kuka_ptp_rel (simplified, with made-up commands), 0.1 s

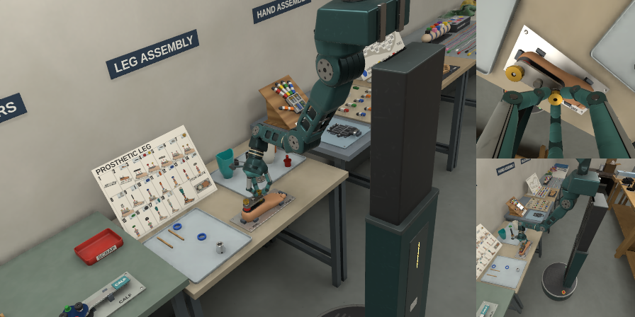R joints 13 25 57 38 -95 72, 494 -24 102, -1 0 -100, 7 -100 0, 20, tips 0 -18 151, 15 9 151, -16 9 151. Torso joints 804. Base. Camera -581 993 1119, 65 -57 -50, -71 -69 -14

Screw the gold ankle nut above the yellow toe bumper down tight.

PTP_REL {A1 -0.16, A2 -3.09, A3 4.84, A4 -0.33, A5 6.77, A6 11.08}
GRIP(4.7)
